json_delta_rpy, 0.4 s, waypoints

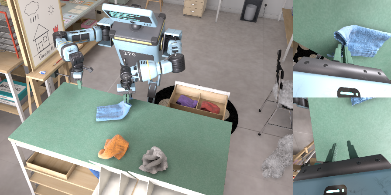R 508 -256 942, -1 0 -100, 94 35 -1, 31. L 521 70 906, 1 0 -100, 40 -92 0, 7. Base. Camera 1787 541 2019, -75 -20 -63, -29 96 4

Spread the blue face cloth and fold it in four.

{"right": {"position": {"x": 0.3, "y": 0.2, "z": -0.4}, "rotation": {"roll": 0.1, "pitch": 0.0, "yaw": 0.0}}, "left": {"position": {"x": 12.8, "y": -28.4, "z": 12.1}, "rotation": {"roll": 0.0, "pitch": -0.1, "yaw": 0.0}}, "base": {"forward": 0.5, "left": 0.0, "turn_left": 0.0}}
